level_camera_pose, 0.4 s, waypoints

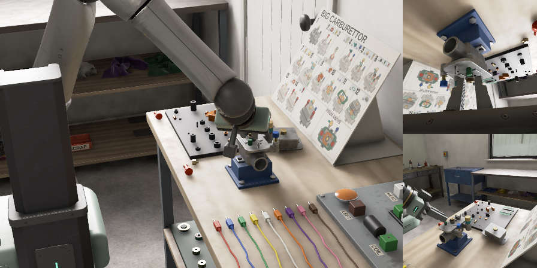R 85 668 1358, 18 69 70, -97 0 25, 16. Camera 1649, -2 44 90, 100 3 0
R521667590518569570403500525016

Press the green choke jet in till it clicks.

R521667590512587547403500525006
